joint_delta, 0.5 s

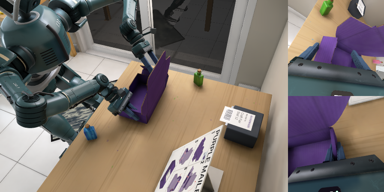R joints 101 29 -119 115 -140 70 -75, 524 -100 32, 71 -2 -70, -3 -100 1, 9. L joints 93 53 -97 122 -129 55 -82, 519 130 109, 67 -30 -67, 7 -88 47, 104. Torso joints 248. Base. Camera 854 -636 852, -31 59 -74, 92 38 -9

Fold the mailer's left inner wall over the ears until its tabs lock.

R490497494493493495504498 L447493480488389455495500
